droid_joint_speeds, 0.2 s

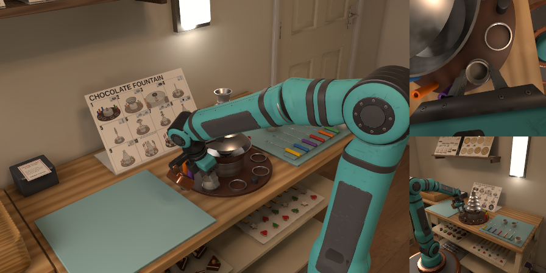R joints 4 -11 128 -21 69 -70, 481 -101 40, -9 -33 -94, -96 26 0, 49. Camera -136 676 729, 56 -69 -47, -79 -61 -5

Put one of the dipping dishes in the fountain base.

[0.01, 0.00, 0.00, 0.01, 0.01, -0.01, 0.41]
